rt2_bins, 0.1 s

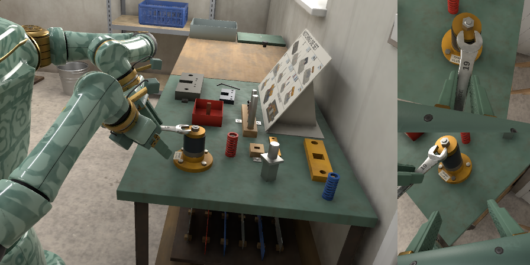R 545 16 131, 30 57 -77, 89 -47 0, 74. L 513 150 114, 54 10 -83, 17 -99 -1, 20. Base. Camera 743 -623 535, -13 87 -48, 98 19 7

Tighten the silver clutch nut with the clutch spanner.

0 128 128 128 128 128 128 84 130 129 128 128 128 128 255 128 128 128
